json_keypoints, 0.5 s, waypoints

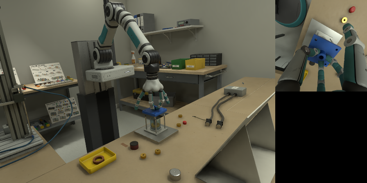R 610 -116 153, 0 0 -100, 85 -52 0, 23, tips 0 -19 146, 92 -30 144, 11 16 147, -12 16 146, -89 -29 145. Camera 1165 -801 465, -68 70 -25, 73 68 -8
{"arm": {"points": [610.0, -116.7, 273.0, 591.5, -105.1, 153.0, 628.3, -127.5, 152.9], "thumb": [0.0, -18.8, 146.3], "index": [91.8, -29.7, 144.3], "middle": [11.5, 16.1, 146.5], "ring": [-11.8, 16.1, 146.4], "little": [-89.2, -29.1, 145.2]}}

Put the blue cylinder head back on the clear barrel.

{"arm": {"points": [609.2, -116.3, 239.6, 597.3, -108.6, 119.6, 621.4, -123.3, 119.6], "thumb": [0.0, -8.1, 140.3], "index": [90.9, -29.8, 144.7], "middle": [4.6, 8.0, 141.5], "ring": [-5.2, 8.9, 142.2], "little": [-88.8, -28.9, 145.4]}}
